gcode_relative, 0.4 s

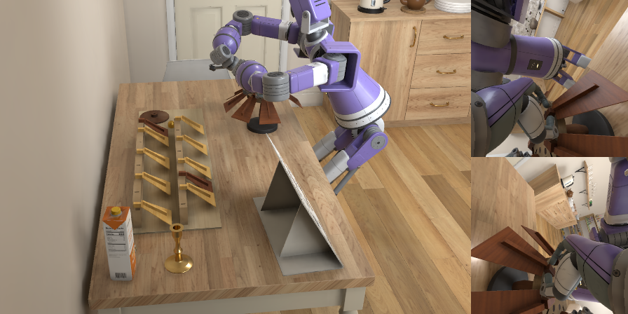R 342 -100 173, -41 33 -85, -69 -72 5, 11, tips 18 28 106, 18 65 108, 7 44 67, -10 42 59. L 299 2 175, -6 -55 -84, 100 1 -8, 11, tips 17 -29 107, 18 -65 108, 7 -44 66, -10 -42 59. Base. Camera 710 2159 1147, -11 -86 -50, -99 13 1

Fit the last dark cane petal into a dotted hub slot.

T1 G91 G1 X23.7 Y17.7 Z38.5 A0.1 B0.5 C-8.7 S10.2
T1 M100 (index) -0.5 -0.2 -1.0
T1 M100 (middle) -1.0 0.1 3.3
T1 M100 (ring) 0.1 -1.4 4.8
T2 G91 G1 X24.6 Y28.4 Z36.6 A0.8 B-0.3 C8.1 S10.0
T2 M100 (index) -0.2 1.1 -1.0
T2 M100 (middle) 0.0 1.1 5.8
T2 M100 (ring) 0.0 0.7 3.3
